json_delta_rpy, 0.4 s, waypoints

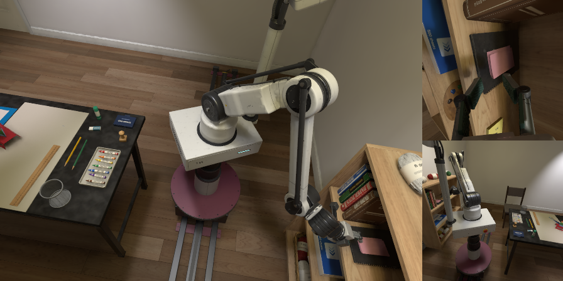R 666 339 55, 29 71 -64, 24 60 77, 37. Base. Camera 722 -368 1020, -55 28 -79, 34 94 9

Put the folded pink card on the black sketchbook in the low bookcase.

{"arm": {"position": {"x": -34.6, "y": -87.5, "z": 41.6}, "rotation": {"roll": 0.1, "pitch": 0.1, "yaw": 0.4}, "grip": 0.52}, "base": {"forward": -0.1, "left": 0.0, "turn_left": 0.0}}
